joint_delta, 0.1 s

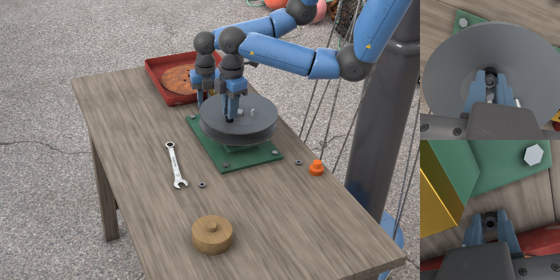R joints 11 -3 84 0 -81 -90, 397 -277 16, 0 0 -100, 98 -19 0, 22. L joints -34 10 92 0 -102 43, 423 -18 143, 0 0 -100, 15 -99 0, 16. Torso joints 805. Base. Camera 980 1178 994, -31 -75 -58, -93 38 1

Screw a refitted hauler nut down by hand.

R500500500500500500478 L500500499499500215484 B500500500
